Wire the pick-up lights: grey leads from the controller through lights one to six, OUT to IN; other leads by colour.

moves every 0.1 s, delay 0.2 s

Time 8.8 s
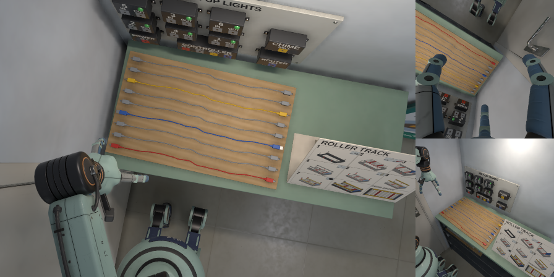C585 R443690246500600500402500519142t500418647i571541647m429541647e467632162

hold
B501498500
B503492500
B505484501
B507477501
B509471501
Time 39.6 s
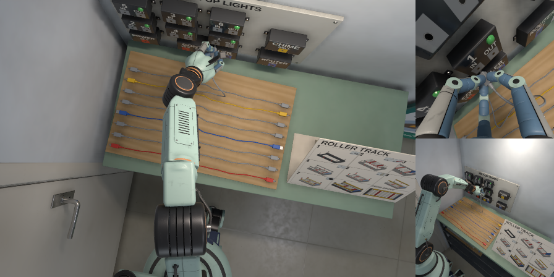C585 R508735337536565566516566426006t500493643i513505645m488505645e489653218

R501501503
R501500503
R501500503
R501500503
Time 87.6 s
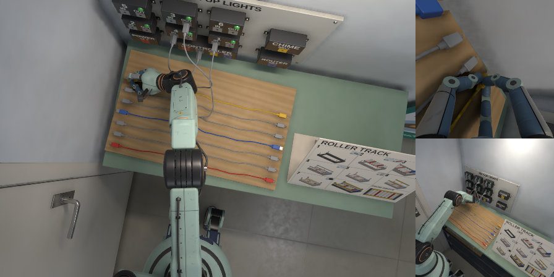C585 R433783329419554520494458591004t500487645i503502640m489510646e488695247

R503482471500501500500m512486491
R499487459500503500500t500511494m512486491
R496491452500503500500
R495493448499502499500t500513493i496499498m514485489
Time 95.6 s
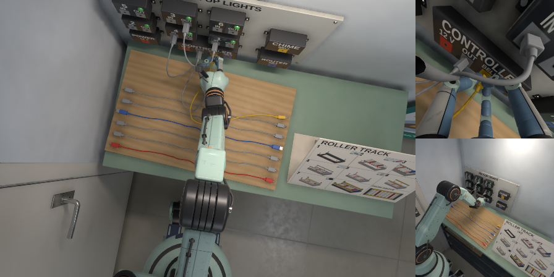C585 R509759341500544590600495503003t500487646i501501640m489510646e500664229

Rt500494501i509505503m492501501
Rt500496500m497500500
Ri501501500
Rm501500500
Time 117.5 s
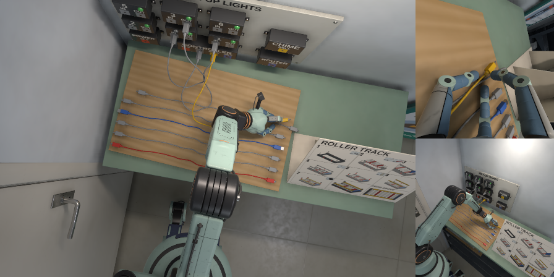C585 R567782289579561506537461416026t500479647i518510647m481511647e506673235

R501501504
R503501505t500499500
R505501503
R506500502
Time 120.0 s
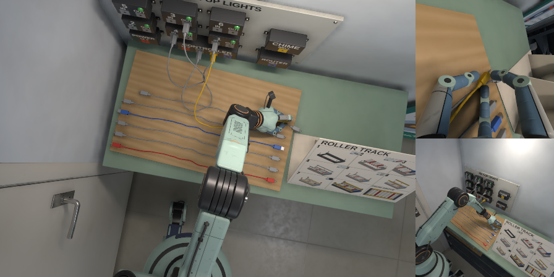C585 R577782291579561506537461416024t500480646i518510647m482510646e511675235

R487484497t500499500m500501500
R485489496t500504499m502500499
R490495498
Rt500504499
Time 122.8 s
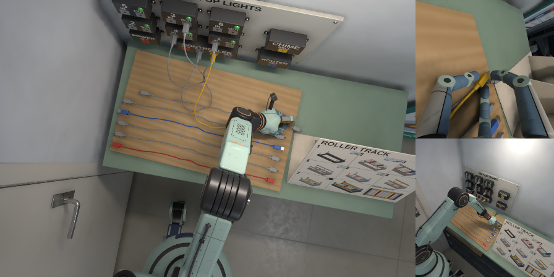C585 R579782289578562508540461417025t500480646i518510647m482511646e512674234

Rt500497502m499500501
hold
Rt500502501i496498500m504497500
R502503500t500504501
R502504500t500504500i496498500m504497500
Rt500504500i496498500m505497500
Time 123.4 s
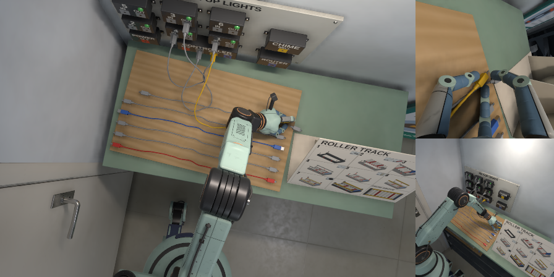C585 R579782289578562508540461417023t500481646i518510647m483510647e512674234

Rt500498500i496498500m504497500
Rt500499500i498499500m502498499
Rt500507498i492495496m509494495
Rt500514494i485491490m517490489
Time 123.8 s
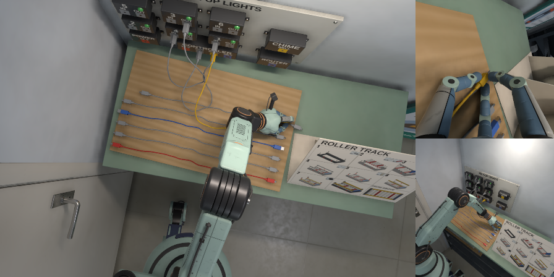C585 R579782290578562509540461417015t500485646i514508647m487509647e512675234

R500502499499500500500t500518491i481489486m522487485
R499497499i484491489
R498493499m520486486
R496488499i487492491
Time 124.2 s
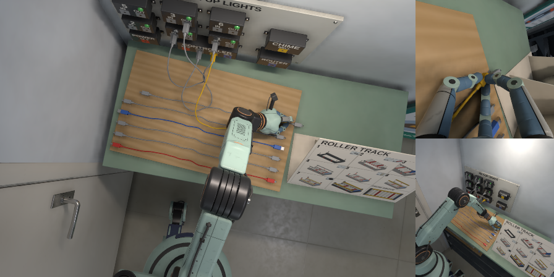C585 R579783290578562508540461417006t500487646i507504643m490508646e512675234

R496485500t500511495i496497498m512489492
R497490500
hold
Ri495497497
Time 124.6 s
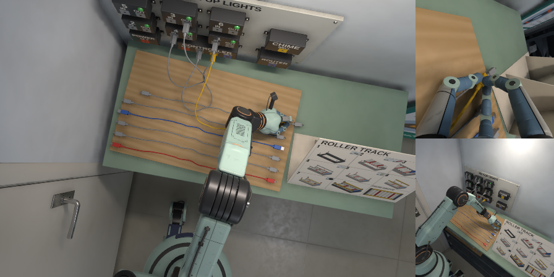C585 R578778289578562508540461417003t500487646i503502641m492509646e511671232

hold
R499499500
R494493499500499501500
R489485500500497502500
R488476501500493504500
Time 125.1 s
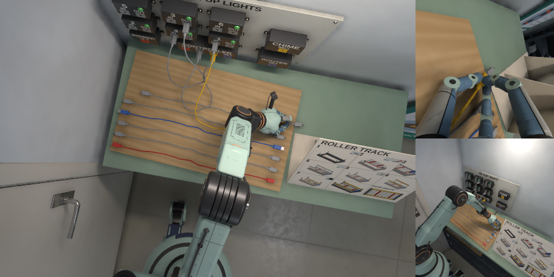C585 R577777289578562508540460417003t500487646i503502641m492510646e511671232

R490470501499489506500
R493466503500486507500t500512494i494497496m513488491
R494464504501484507500t500514493i492496495m515486489
R494462504502482505500t500515491i490494493m517485487
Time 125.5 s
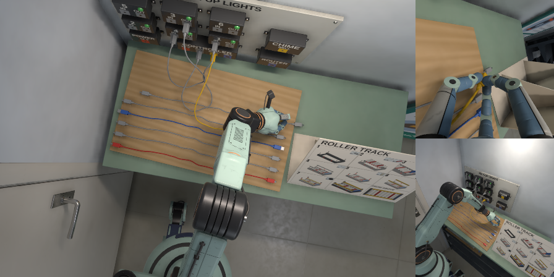C585 R573768290573566515550463422003t500487646i503502641m492510646e508661224

R494462504502482504500t500516491i489494492m517485486
R494460504503482502500t500511494i495497497m511488491
R494457506505481501500t500511494i494497496m512488491
R493459506505481499500i495497497
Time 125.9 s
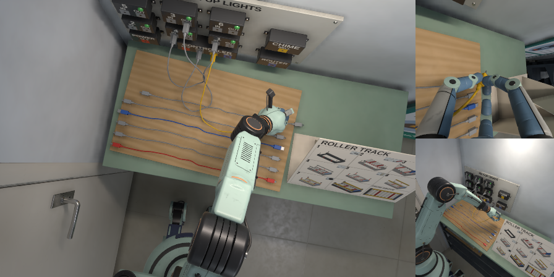C585 R569752292561571534571469437002t500487646i503502641m492509646e506649210

R492462508505482498500t500513494i493496496m514487490
R492468509505482497500t500511495i495497497m512488492
R493473511505482497500
R493478511504482496500t500511494
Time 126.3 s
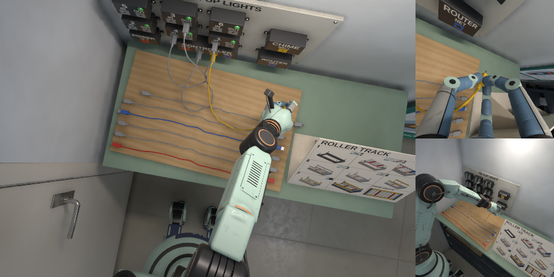C585 R566734296549568554586472457003t500487646i503502641m492509646e503641197

R493483513504482495500
R493489515504483495500
R493494518504483495500
R494497522504482494500
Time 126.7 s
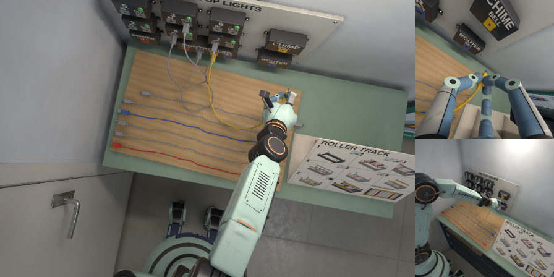C585 R563725300538562569592469477003t500487646i503502641m492509646e503639193

R495499526505483495500
R496502532504489497500t500512494i494497496m512487491
R499504535t500514493i492496495m514486489
R501505531500499499500t500512493i494497496m512487490
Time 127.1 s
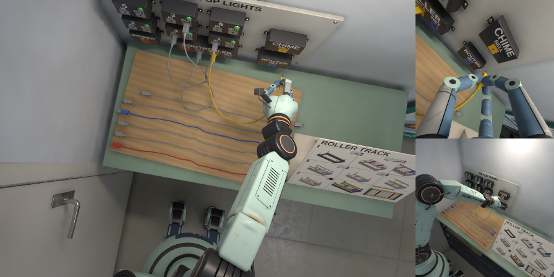C585 R559722311521555581592462502003t500487646i503502641m492509646e506642197

R503504523t500514493i492496495m514486489
R502502512t500512494i494497496m512488491
R501500504t500511494i495497497
hold
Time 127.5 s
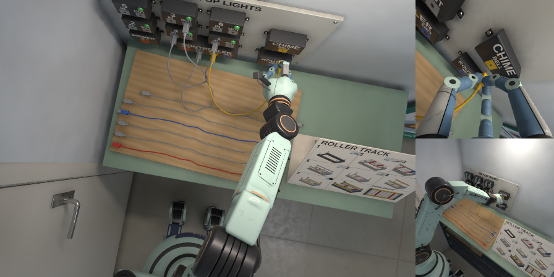C585 R559724323518554582592460505003t500487646i503502641m492509646e510647206

Rm511488492
hold
hold
R500500501503500500500
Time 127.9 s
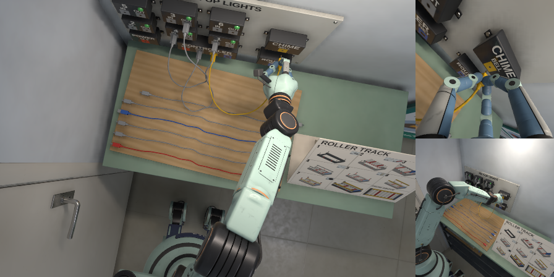C585 R559724325518553583592460505003t500487646i503502641m492509646e510648207

R500500502505501500500
R500501503506501499500
R501501503506502498500
R502500503505502498500
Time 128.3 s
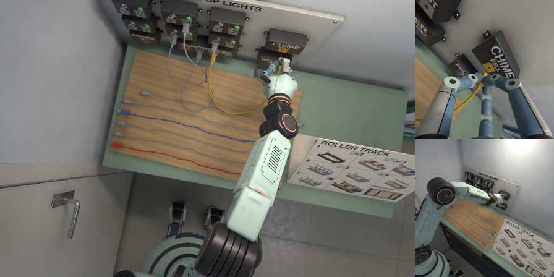C585 R559724325519550584592460503003t500487646i503502641m492509646e511648207

R502500503504501499500
R501500504
R501500504
R500500503
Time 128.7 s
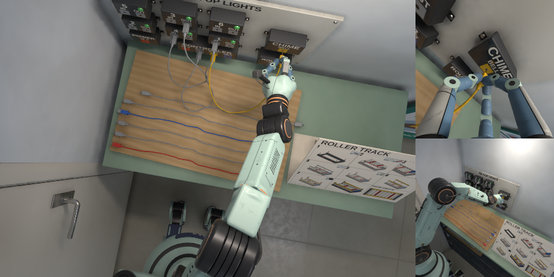C585 R560725327521544587591458499003t500487646i503502641m492509646e511649208

R500500502
hold
R501500501
hold
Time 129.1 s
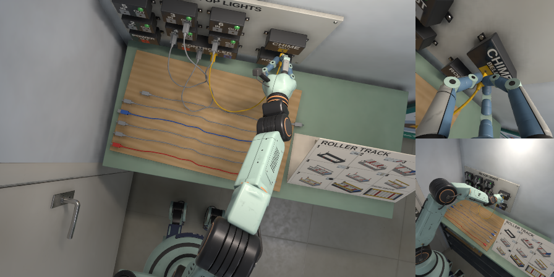C585 R560725328521543588591458499003t500487646i503502641m492509646e511650209

hold
R500500502502501500500
R500501504503502500500
R501501505t500512494i494497496m512487491
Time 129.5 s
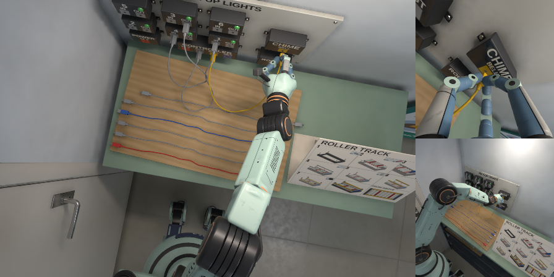C585 R560725328521543588591458499003t500487646i503502641m492509646e511650209

R501501505t500514493i492496495m514486489
R501501506t500516491i490495493m516485487
R501501505m517485487
R501501505i490495493
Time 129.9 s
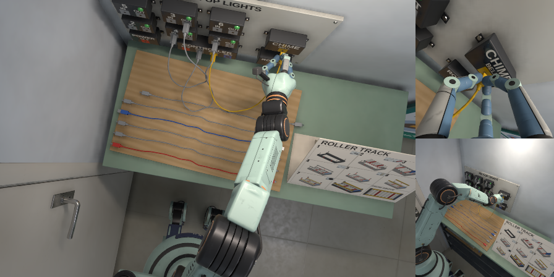C585 R560725330523541588591459496002t500487646i503501641m492509646e511650210

hold
R501502505
hold
hold
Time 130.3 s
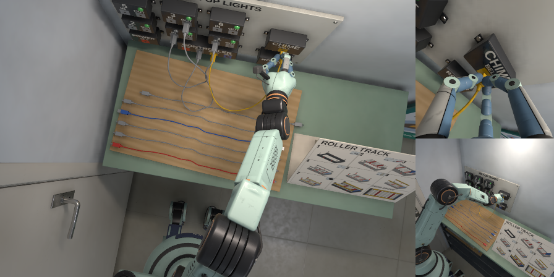C585 R560725330523541588591459496002t500488646i502501641m492509646e511651211

R500501502
R500500500
hold
hold
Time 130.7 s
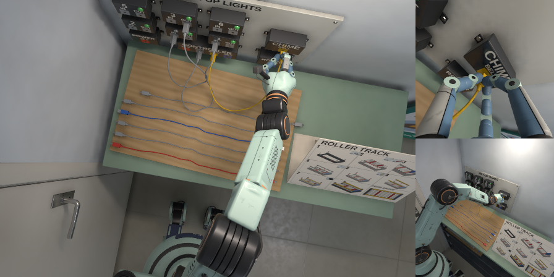C585 R560725330523541588591459496002t500488645i502501641m492509646e511651211

Rt500512494i492496495m513488491
Rt500504498i497499498m505496497
Rt500499500i501501500m499500500
Rt500497500i503502500m497501500
Rt500495500i505503501m496502500
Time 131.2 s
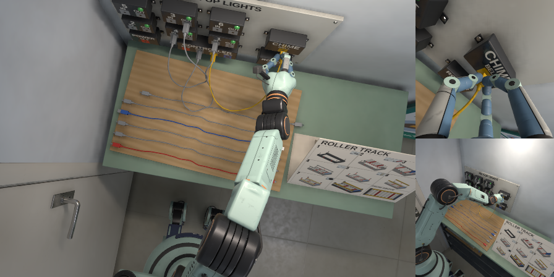C585 R560725330523541588591459496002t500487646i502502641m492510646e511651211

Rt500493500i511506503m492502500
Ri511506504m492501500
Ri510505504m494500500
Ri506503503m497499500
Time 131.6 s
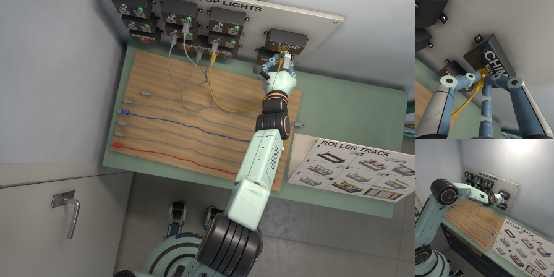C585 R560725330523541588591458496012t500482646i507504642m488512646e511651211

Rt500500501i504502502
R500500500500500499500
R499500499499500498500
R499500497497499497500
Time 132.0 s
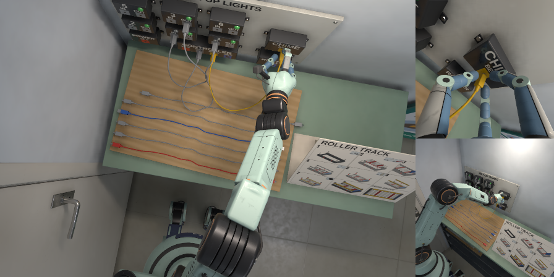C585 R560725330523541588591458496025t500478646i516509646m482511646e511651211

R499500496495497495500
R498501495494496493500
R498501494493497493500
R498501494493497493500
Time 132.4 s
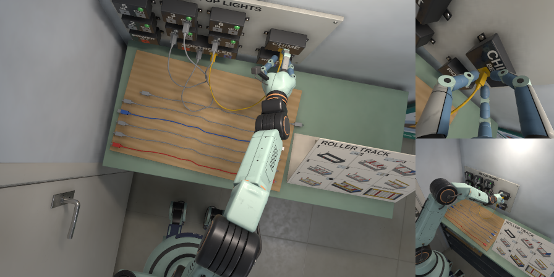C585 R560725329523543587589454500025t500479647i518510646m482511646e511650210

R498502496495497494500
R499502497497498496500
R500500499498499498500
hold
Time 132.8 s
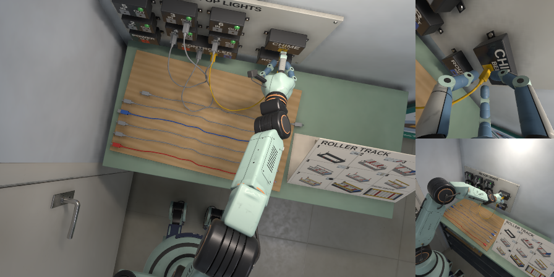C585 R559726327524549584583445508025t500479647i518510646m482511646e510649208

R499500500
hold
R500500500
R501500500t500506499i496498500m503498500
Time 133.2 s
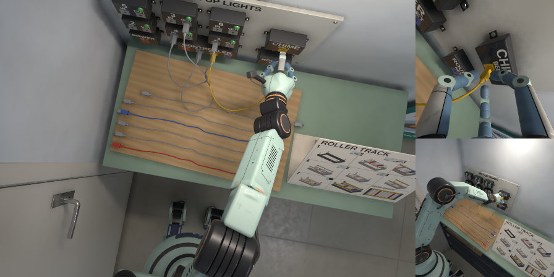C585 R559726326524550583582444510025t500479647i518510646m482511646e510648208

R503502500501498496500
R504503501503496493500t500505500i496498500m503498500
R503502501502497495500t500504500i496498500m504498500
R502501500t500504500i496498500m504498500
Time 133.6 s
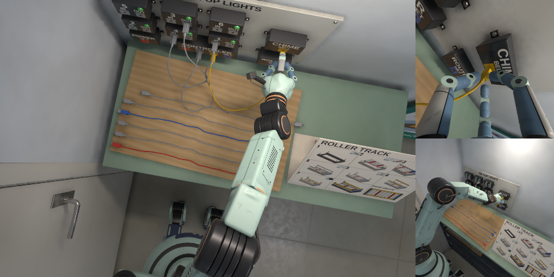C585 R560726326524549584581442511020t500483646i516509647m484510646e510649208

Rt500499500i496498500m504498500
Rt500499500i496497500m504497500
Ri497498500m504497500
Rt500503499i497498499m502498499
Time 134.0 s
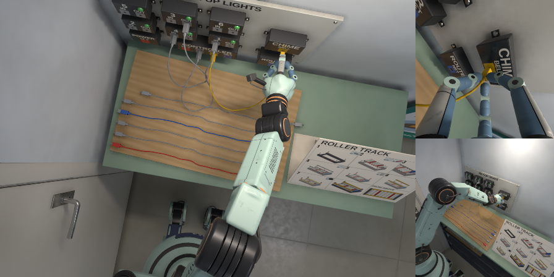C585 R560726327523546585578438512011t500485647i511506647m488507646e511649209

Rt500507497i494497496m505497496
Rt500508497i493496496m505497496
Rt500506498
Rm503498499
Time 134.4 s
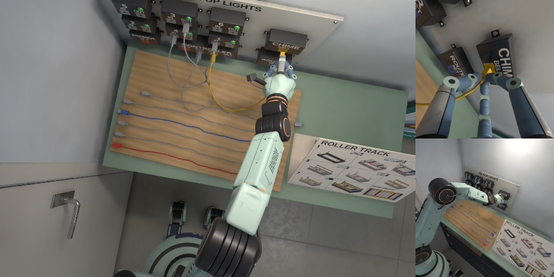C585 R560726327523546585578438512006t500486646i509505646m491505645e511649209

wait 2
R498499501
R497498502
R498498503i496497497
R499499504i498498498m505498497
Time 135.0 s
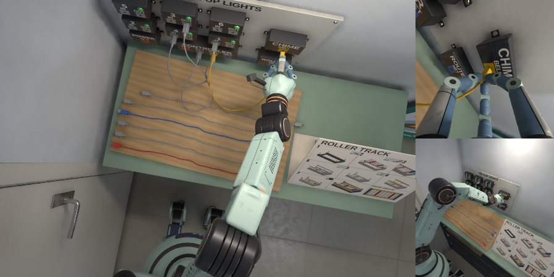C585 R560726327524546585578438512005t500487646i507505646m492505645e510649209

R500499505i499499499m506498497
R500499507
R500500508501499500500
R500500508m507498497
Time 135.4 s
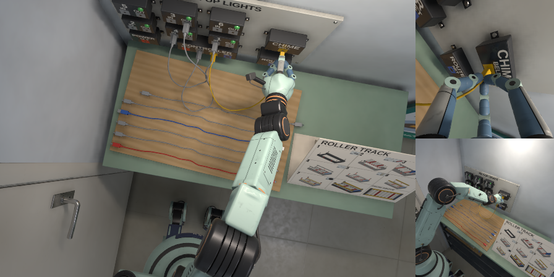C585 R560726327524547585578438512003t500488646i505503644m490504645e510649209

R501500509
R501500510
R501502510i500500501
R501501509i497498499m505498498
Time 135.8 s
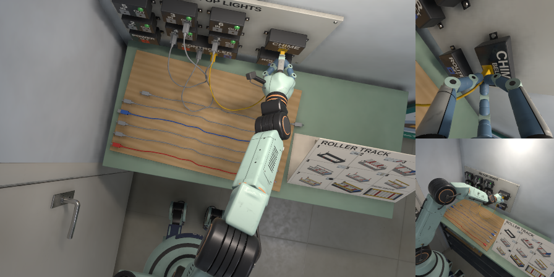C585 R560725328523546586578438512003t500488646i505503644m490505645e511650209

hold
hold
R501501503
R500500498
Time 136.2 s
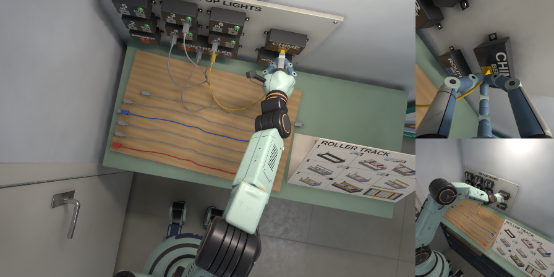C585 R560725329523546585578438512003t500488646i505503645m490505645e511650210

R500500498
hold
Rt500504498m506497497
Rt500505498i496498498m507497497
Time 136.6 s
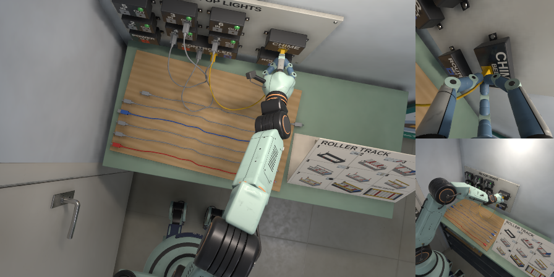C585 R560725328523546586578438512003t500488646i505503645m490505645e510649209

Rm507496497
Rt500502499i500500499m503498498
Rt500495500i507504501m496502500
R499499498t500491501i513507502m492505501
R498496494t500491500i513507502m491506501
R497493487m493504501
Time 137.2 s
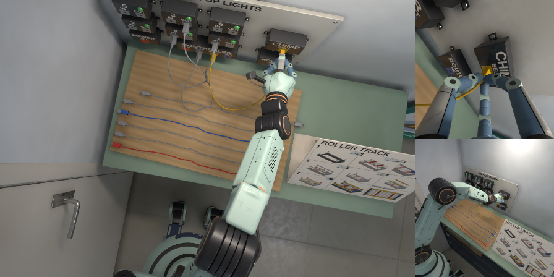C585 R560725328523546586578438512007t500486646i508505645m490506645e510649209

R495491480t500498500m497502500
R493490474i501501500
R491490470500499500500
R485496468499495501500
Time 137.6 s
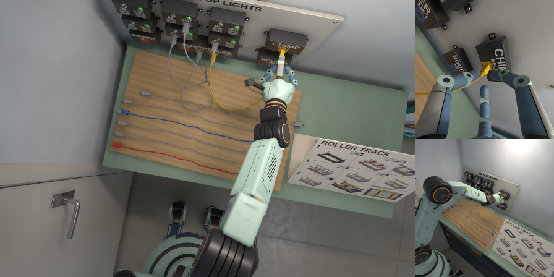C585 R558722321523546586578438512026t500479646i518511646m482511646e508646205

R478503468499490501500
R472507465499487502500
R468509462499485503500
R464510462499483503500
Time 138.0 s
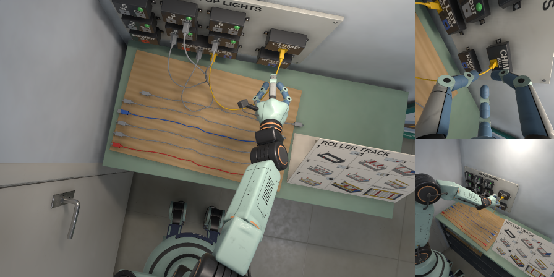C585 R550721307514546587577439520026t500479646i518511646m482511646e504640194

R462512466498482502500
R460514472498482502500
R457517479498481503500
R454520486498481503500
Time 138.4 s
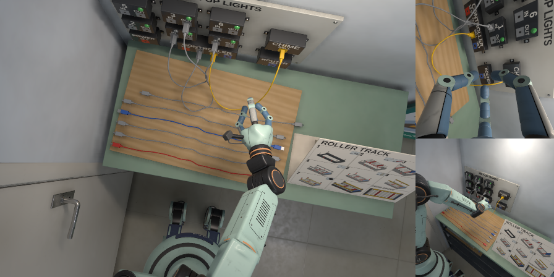C585 R534725291491548587572442539026t500479646i518511646m482511646e501636186

R453522492497481502500
R453522500497481502500
R454523507498482502500
R454525512498483502500
